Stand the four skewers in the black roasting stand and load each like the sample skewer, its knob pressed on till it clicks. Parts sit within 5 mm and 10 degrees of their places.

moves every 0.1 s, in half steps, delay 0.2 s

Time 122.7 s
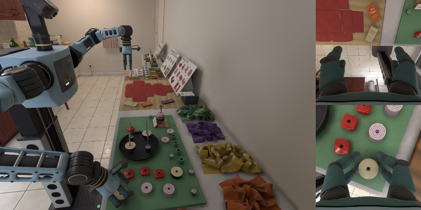C528 R470635335544587524548500413028t519477630i519521630m481529631r481472631e379554307 L450567520500600500512500401112t519566631i519434631m481434631r481566631e384525556

R498490500t500493502
R500476502
R506456518m500497500r500503500
R515440542m500496499
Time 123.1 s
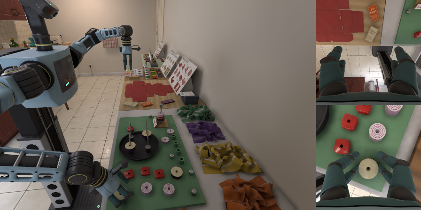C528 R470635335544587524548500413038t519473631i519526631m481530631r481471631e379554307 L450567520500600500512500401112t519566631i519434631m481434631r481566631e384525556

R525428568
R534422587m500495499r500504500
R538420601
R540420609r500505499
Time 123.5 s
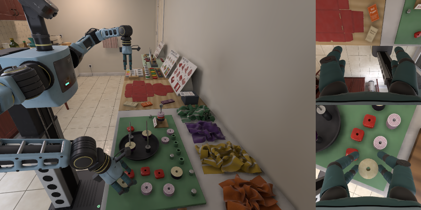C528 R473625342544587524548500412039t519472631i519527631m481529631r481470632e379554307 L450567520500600500512500401112t519566631i519434631m481434631r481566631e384525556

R540422611m500495499
R542424613r500506499
R542426613r500506499
R542430617m500494499
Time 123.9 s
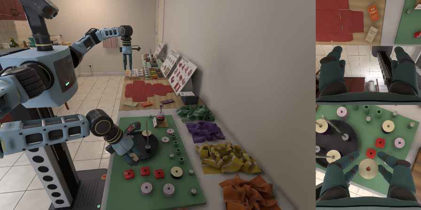C528 R480612360543587524548500412039t519472631i519527631m481529631r481471632e390551307 L450567520500600500512500401112t519566631i519434631m481434631r481566631e384525556

R542438615
R540450611r500507499
R534470593m500493499e589470546
R521494564r500507498
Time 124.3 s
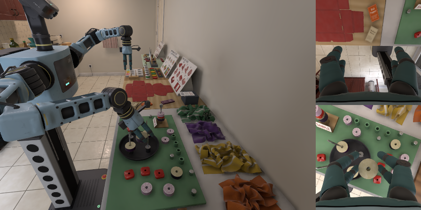C528 R488601379543587524548500412039t519472631i519527631m481529631r481471632e408546311 L450567520500600500512500401112t519566631i519434631m481434631r481566631e384525556

R511508536r500507498
hold
Rm500492499
Rr500508499
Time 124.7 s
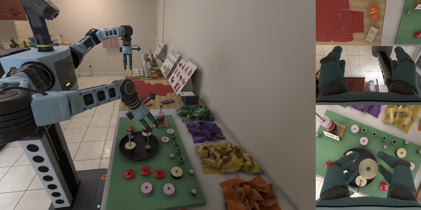C528 R492600390543587524548500412039t519472631i519527631m481529631r481471631e420543317 L450568520500600500512500401112t519566631i519434631m481434631r481566631e384526556

R498500500
hold
Rr500508498
R500504500m500491498
R500510500
R500516500500498498500r500508498
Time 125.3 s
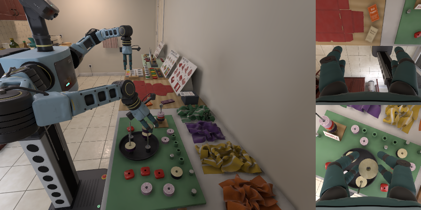C528 R493600390544587524548500412039t519472631i519527631m481529631r481472631e421543318 L450567520500600500512500401112t519566631i519434631m481434631r481566631e384526556

R500522500m500491498
R500532498
R498544498500500500500m500490498r500509499
R498564498
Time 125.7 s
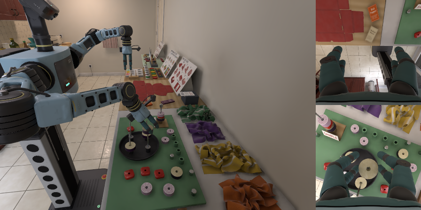C528 R493603390544586524549500413039t519472631i519527631m481528631r481472631e421543318 L450567520500600500512500401112t519566631i519434631m481434631r481566631e384526556

R498580500
R498590500
R496590500r500510498
R496570498e516516512
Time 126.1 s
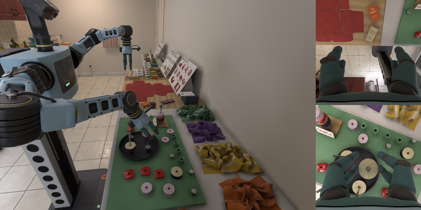C528 R493613390544587524549500413039t519472631i519527631m481528631r481471631e423546319 L450567520500600500512500401112t519566631i519434631m481434631r481566631e384526556

R496546498
hold
R498508500
Rm500489497
